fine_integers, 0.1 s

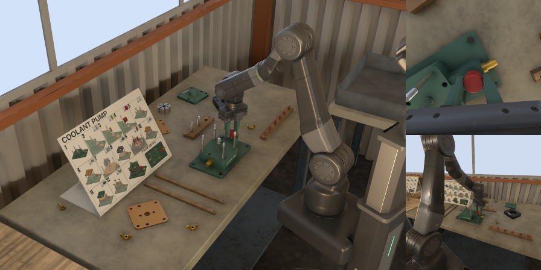R 513 34 71, 0 0 -100, -11 -99 0, 33. Base. Camera -678 1226 1169, 63 -55 -55, -65 -76 1
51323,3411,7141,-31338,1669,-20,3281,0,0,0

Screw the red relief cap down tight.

51345,3383,7198,-30132,8810,-19,27,7,-12,-1
